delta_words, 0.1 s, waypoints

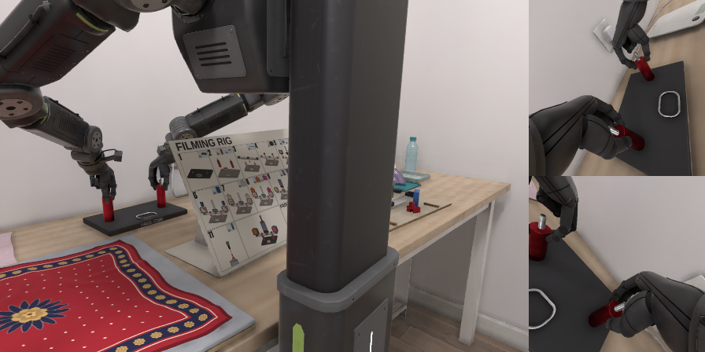R -323 275 1063, 0 100 0, -84 0 55, 19, tips 8 23 104, 20 54 105, 5 55 105, -8 36 47, -18 35 43. L -432 273 934, 0 100 -1, 12 -1 -99, 17, tips 18 -25 104, 21 -54 105, 4 -56 105, -9 -36 47, -18 -35 43. Base. Camera 356, 0 22 98, 100 -1 0

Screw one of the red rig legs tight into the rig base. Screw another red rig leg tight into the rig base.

R up 1 cw 4 close 15t513522492i498491497m500490496r500500500l501499501 L up 1 away 1 cw 4 close 15t492474489i497514495m501511495r500501500l500500500 B500500500
